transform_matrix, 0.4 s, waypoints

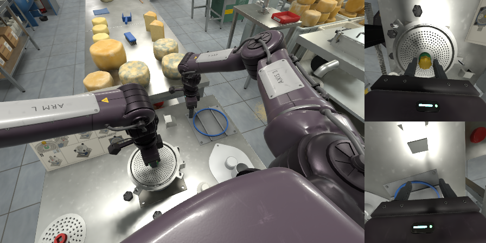R 567 -385 82, 0 0 -100, 91 -42 0, 72. L 378 -87 185, 0 0 -100, 98 -20 0, 42. Base. Camera 120 -44 709, 51 -34 -79, -55 -84 0
right matrix: 0.422 0.907 -0.001 0.567 0.907 -0.422 0.001 -0.385 0.000 -0.001 -1.000 0.082; gripper: 0.072
left matrix: 0.205 0.979 0.002 0.378 0.979 -0.205 0.003 -0.087 0.003 0.001 -1.000 0.185; gripper: 0.042
base: 0.000 0.000 0.000

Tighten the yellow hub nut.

right matrix: 0.422 0.906 -0.001 0.567 0.906 -0.422 0.000 -0.385 0.000 -0.001 -1.000 0.082
left matrix: -0.650 0.760 -0.002 0.378 0.760 0.650 0.004 -0.087 0.005 0.001 -1.000 0.185
